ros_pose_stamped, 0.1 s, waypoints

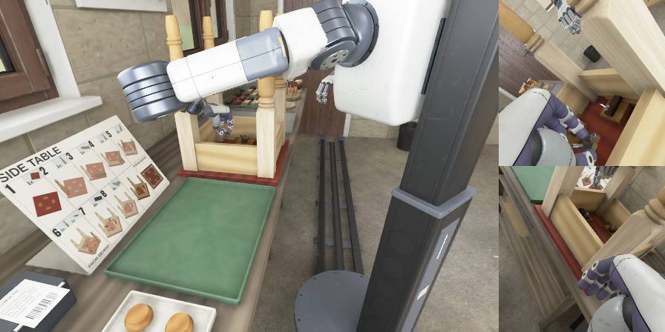R 477 -277 965, -12 7 -99, 17 98 5, 60, tips 15 9 124, 21 84 125, 4 85 126, -13 85 122, -28 87 109. L 482 251 940, 14 -28 -95, -17 94 -30, 5, tips 15 -33 124, 16 -61 125, 7 -45 63, -10 -43 56, -22 -42 51. Base. Camera -342 644 1284, 76 -45 -47, -52 -85 -3
right_pose: {position: {x: 0.4770, y: -0.2766, z: 0.9652}, orientation: {x: -0.083, y: -0.994, z: -0.031, w: 0.065}}
right_gripper: {position: 0.0599}
right_thumb: {thumb_x: 0.0151, thumb_y: 0.0093, thumb_z: 0.1244}
right_index: {index_x: 0.0209, index_y: 0.0840, index_z: 0.1249}
right_middle: {middle_x: 0.0039, middle_y: 0.0845, middle_z: 0.1258}
right_ring: {ring_x: -0.0127, ring_y: 0.0852, ring_z: 0.1215}
right_little: {little_x: -0.0278, little_y: 0.0867, little_z: 0.1093}
left_pose: {position: {x: 0.4825, y: 0.2509, z: 0.9398}, orientation: {x: -0.093, y: 0.983, z: -0.147, w: 0.056}}
left_gripper: {position: 0.0047}
left_thumb: {thumb_x: 0.0148, thumb_y: -0.0331, thumb_z: 0.1239}
left_index: {index_x: 0.0155, index_y: -0.0607, index_z: 0.1251}
left_middle: {middle_x: 0.0067, middle_y: -0.0450, middle_z: 0.0632}
left_ring: {ring_x: -0.0099, ring_y: -0.0427, ring_z: 0.0562}
left_little: {little_x: -0.0222, little_y: -0.0416, little_z: 0.0510}
base: {forward: 0.0000, left: 0.0000, turn_left: 0.000}

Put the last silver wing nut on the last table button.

right_pose: {position: {x: 0.4771, y: -0.2765, z: 0.9650}, orientation: {x: -0.082, y: -0.994, z: -0.034, w: 0.065}}
right_gripper: {position: 0.0609}
right_thumb: {thumb_x: 0.0151, thumb_y: 0.0089, thumb_z: 0.1244}
right_index: {index_x: 0.0209, index_y: 0.0842, index_z: 0.1249}
right_middle: {middle_x: 0.0043, middle_y: 0.0853, middle_z: 0.1259}
right_ring: {ring_x: -0.0128, ring_y: 0.0858, ring_z: 0.1215}
right_little: {little_x: -0.0279, little_y: 0.0866, little_z: 0.1094}
left_pose: {position: {x: 0.5284, y: 0.1767, z: 0.8958}, orientation: {x: -0.204, y: 0.958, z: -0.196, w: 0.042}}
left_gripper: {position: 0.0000}
left_thumb: {thumb_x: 0.0163, thumb_y: -0.0435, thumb_z: 0.1211}
left_index: {index_x: 0.0171, index_y: -0.0505, index_z: 0.1222}
left_middle: {middle_x: 0.0067, middle_y: -0.0450, middle_z: 0.0631}
left_ring: {ring_x: -0.0100, ring_y: -0.0428, ring_z: 0.0561}
left_little: {little_x: -0.0219, little_y: -0.0416, little_z: 0.0509}
base: {forward: 0.0002, left: -0.0002, turn_left: 0.000}
